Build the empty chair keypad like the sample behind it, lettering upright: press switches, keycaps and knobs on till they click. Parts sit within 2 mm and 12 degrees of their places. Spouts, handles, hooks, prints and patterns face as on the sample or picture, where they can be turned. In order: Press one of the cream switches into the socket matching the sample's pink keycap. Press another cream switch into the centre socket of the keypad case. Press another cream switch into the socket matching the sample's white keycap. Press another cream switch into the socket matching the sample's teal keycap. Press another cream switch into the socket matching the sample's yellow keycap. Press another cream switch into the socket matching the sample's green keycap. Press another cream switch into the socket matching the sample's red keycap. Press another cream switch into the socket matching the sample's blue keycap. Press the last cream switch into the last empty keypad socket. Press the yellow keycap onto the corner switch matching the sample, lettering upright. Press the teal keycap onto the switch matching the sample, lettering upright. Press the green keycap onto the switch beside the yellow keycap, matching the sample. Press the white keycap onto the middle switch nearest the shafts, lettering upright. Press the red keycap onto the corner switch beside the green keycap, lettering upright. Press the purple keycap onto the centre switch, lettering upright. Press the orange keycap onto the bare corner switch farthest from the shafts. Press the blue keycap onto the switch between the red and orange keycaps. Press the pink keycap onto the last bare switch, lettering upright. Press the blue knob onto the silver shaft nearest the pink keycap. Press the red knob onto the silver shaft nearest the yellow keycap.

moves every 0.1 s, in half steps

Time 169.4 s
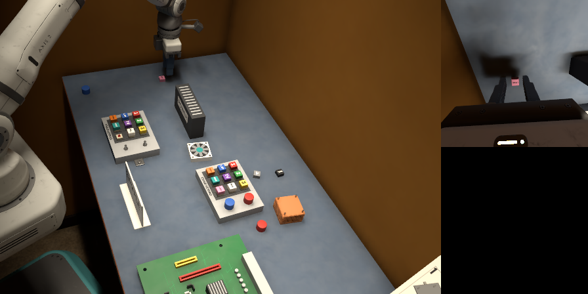C546 R485709537500600500532500405032e446598471

R482510494500502500500
R469520489
R476528490500502500500
R491532495
R498528499
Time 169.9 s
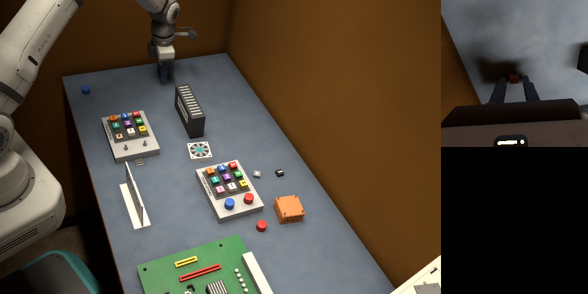C546 R481715536499600500531500405032e445598472

R499516502
R500506500
hold
hold
R500498500500500500468
hold
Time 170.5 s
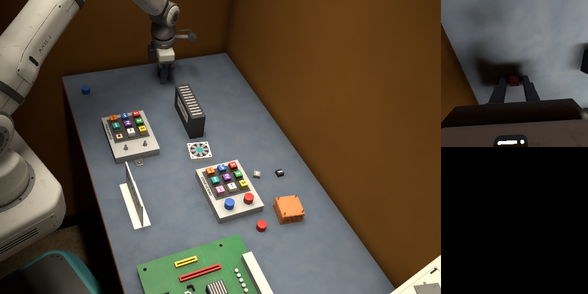C546 R481717536499600500531500405032e446600473

hold
hold
hold
hold
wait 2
R500486500
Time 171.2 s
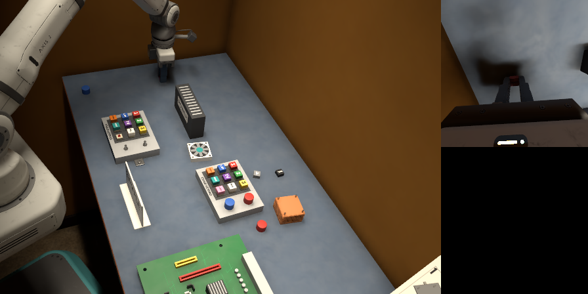C546 R481716536499600500531500405017e446599473

R499474497500498500500
R496470488501488498500
R492474474500474500500
R488478458500458500500
R485480447500444500500
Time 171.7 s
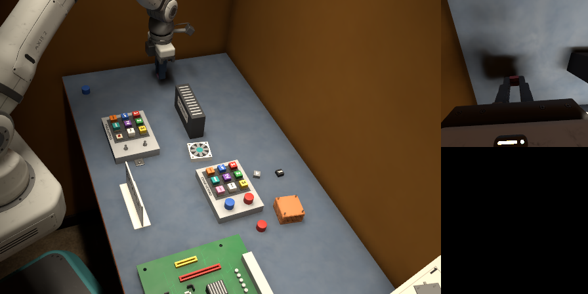C546 R479710531500600500548500412017e444592469

R483480439499430502500
R481482435497420501500
R481484435500414500500
R479486434500412500500
R480486432499412502500
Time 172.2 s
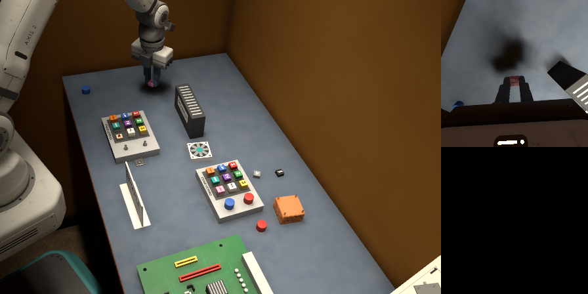C546 R474706514500600501594500467017e440580459

R482488433499414502500
R482488433500414500500
R479488434500412500500
R479488434500412500500
R482490433497412501500
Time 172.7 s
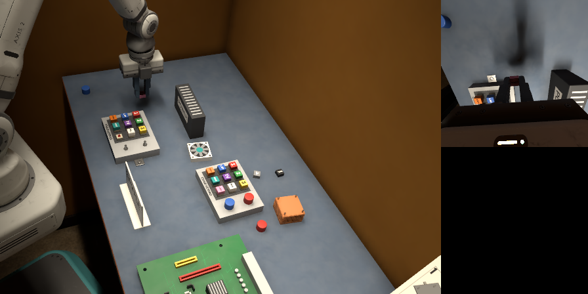C546 R469703496500600501589500546017e437571448

R482492433497414501500
R480492432500414500500
R480492432500412500500
R480494432499412502500
R482496433499414502500
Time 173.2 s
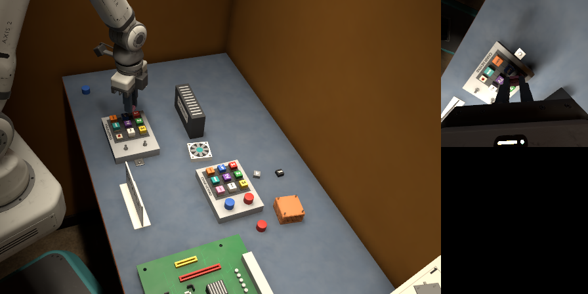C546 R464701477500600500528500596017e433564437

R481498435500418500500
R481498438500430500500
R483502446499442502500
R488508458499456502500
R491512469500468500500
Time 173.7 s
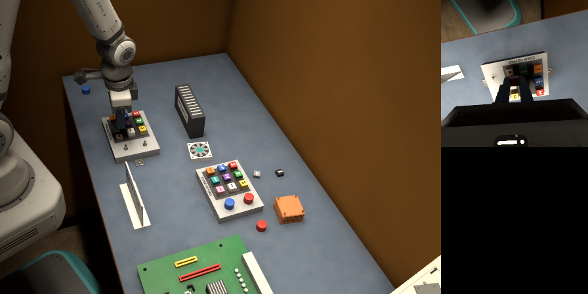C546 R460701462500600500468500595017e431561430

R494516483500482500500
R499520495
R500514500
hold
hold
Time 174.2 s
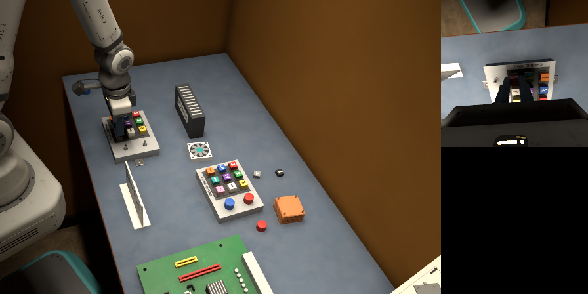C546 R459705460500600500461500592017e433562431

R500500500
hold
R502506501
R500514500
R500520500
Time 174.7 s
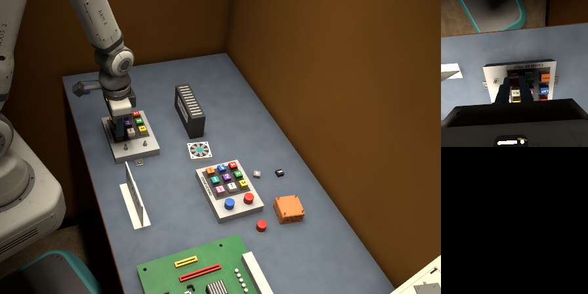C546 R459706460500600500461500592017e434563433

R500520500
R500512500
hold
hold
R500512500
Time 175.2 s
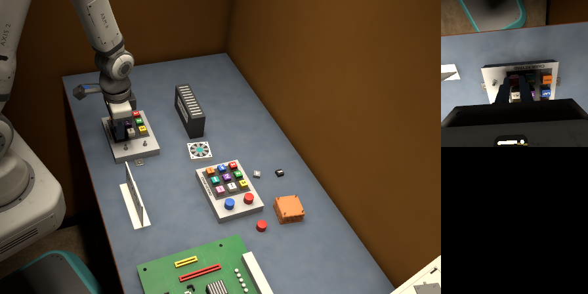C546 R459708460500600500461500592017e435564434

R500516500
R500522500
R500526500
hold
hold
R500512500
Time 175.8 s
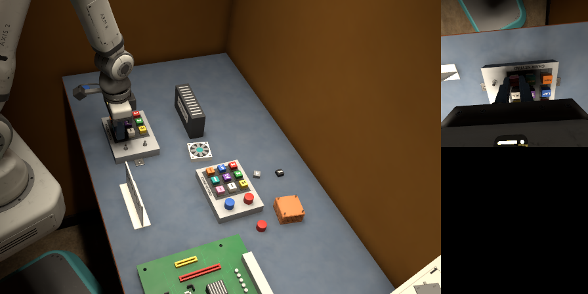C546 R459708460500600500461500592017e436564434

R500500500
R500498500
hold
hold
R500498500500500500510
R500498500500500500506
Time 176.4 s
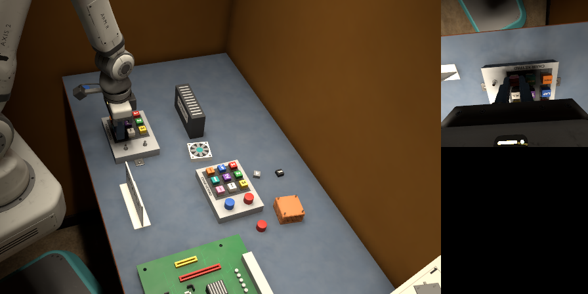C546 R459708460500600500461500592017e435564434

hold
hold
hold
hold
R500494500
R500482500
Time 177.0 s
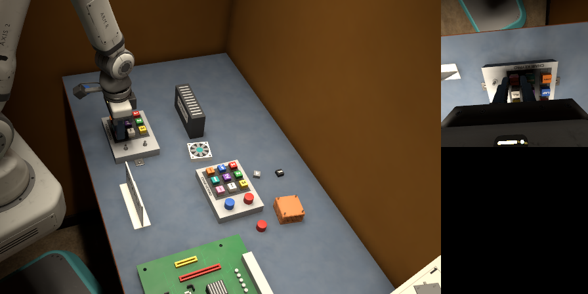C546 R459707460500600500461500592023e435563433

R496470507500506500500
R488464516500516500500
R478472533500530500516
R467486555500542500500
R458498570500554500500
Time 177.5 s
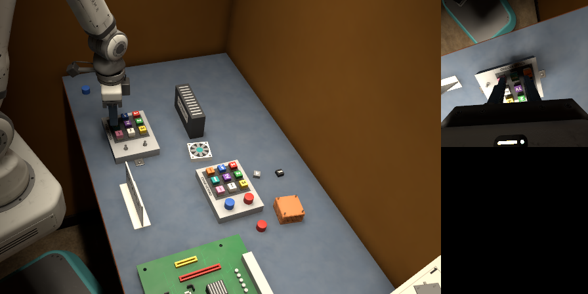C546 R454700469500600500486500599039e428560432

R451508578500564500500
R449514581500572500500
R451516582500574500500
R451518582501574498500
R450518580501574498500
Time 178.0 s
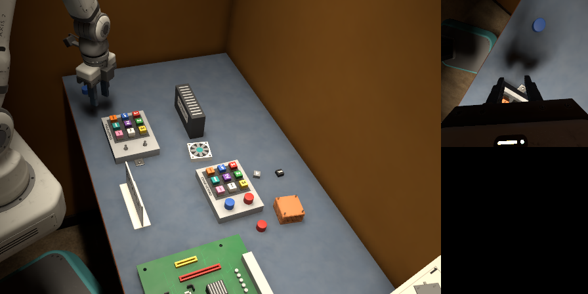C546 R440704491501600500550500587039e423565446

R450518580502574501500
R451518582502574501500
R453516579500566500500
R456512569500556500500
R466508557502544501500
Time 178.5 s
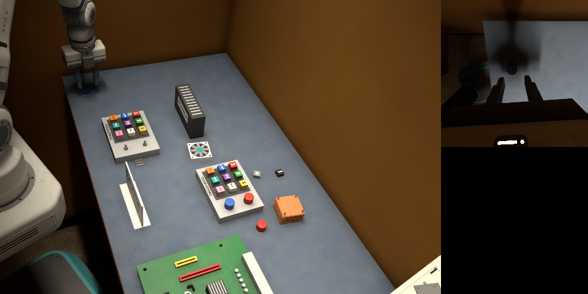C546 R427708511500600499590500544039e417573459

R473506545502532501500
R482504531502520501500
hold
R499498502500502500500
hold
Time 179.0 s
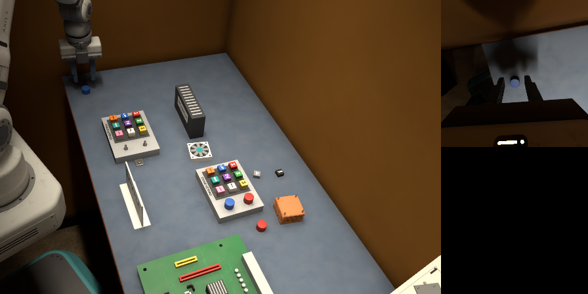C546 R424709517500600500595500532039e415575463

hold
R505508484
R508516470
R507524476
R502530492
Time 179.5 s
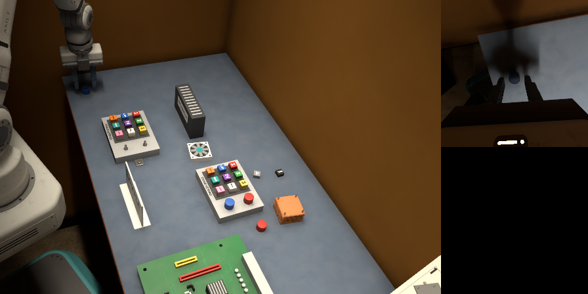C546 R426713512500600500595500532039e416576463

R500528500
R500516500
R500506500
hold
hold
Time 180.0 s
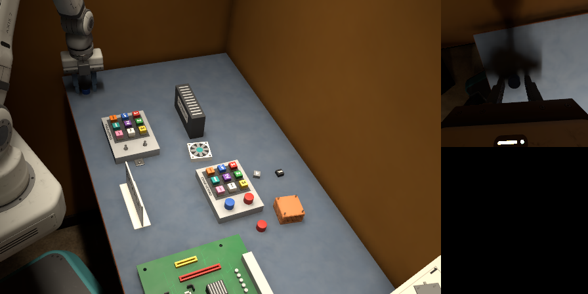C546 R426716513500600500595500532039e416578466

R500500500500500500461
hold
hold
hold
hold
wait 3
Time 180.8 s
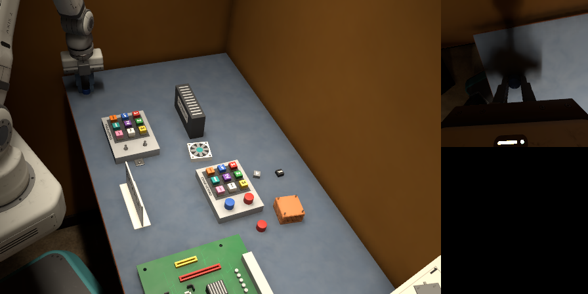C546 R426716513500600500595500532023e416578466

R500486500
R501470498
R509462485
R518460469
R532462449
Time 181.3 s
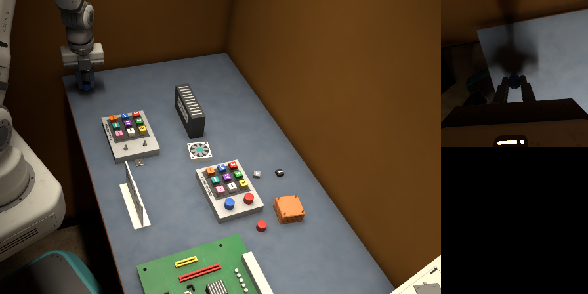C546 R428709509500600500595500532023e417573459

R543466432
R550472420
R553476415
R555480412
R556482410
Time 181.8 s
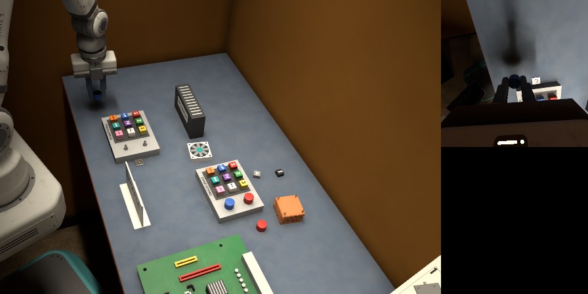C546 R441702488500600500595500532023e422564444

R556486410
R556490410
R556492410
R557494413
R554498418
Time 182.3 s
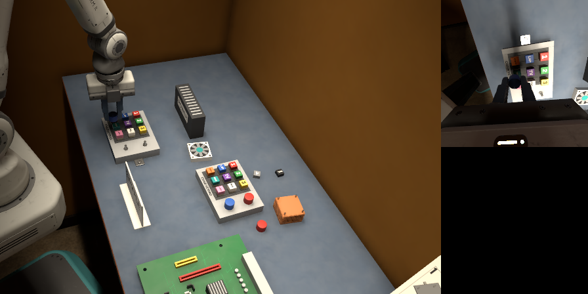C546 R456699464500600500595500532023e428559429

R546504427
R537512443
R527516458
R516520477
R505520491500500500500
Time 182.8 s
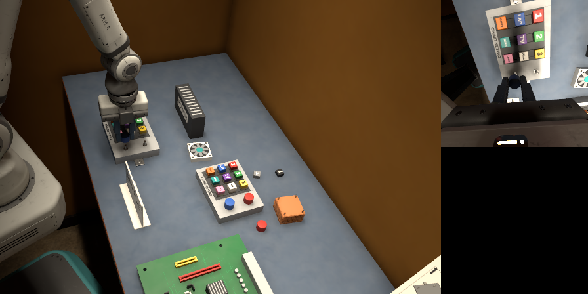C546 R465702450500600500595500532023e434560425

R500514500
hold
hold
hold
R500506500
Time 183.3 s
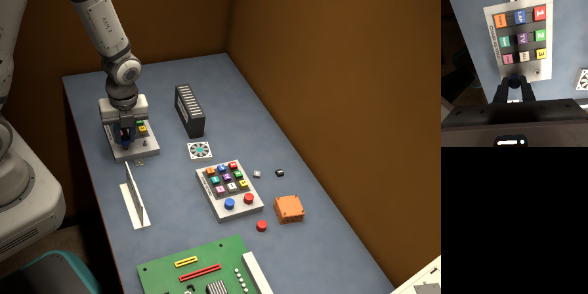C546 R465704450500600500595500532023e435561426

R501514498
R501518498
R500520500
hold
R500504500
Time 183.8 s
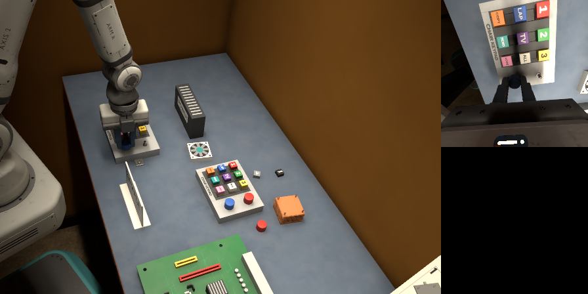C546 R465708450500600500595500532023e439563429

hold
hold
R500506500
R500510500
R500512500
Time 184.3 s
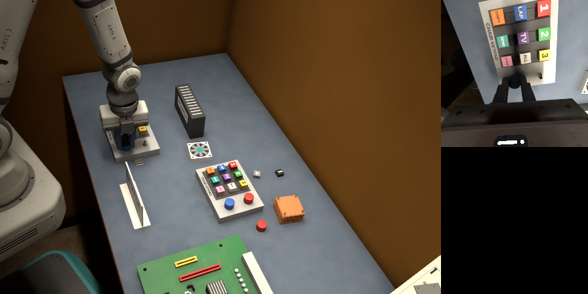C546 R465709450500600500595500532023e440564429

R500516500
R500522500
R500526500
hold
hold
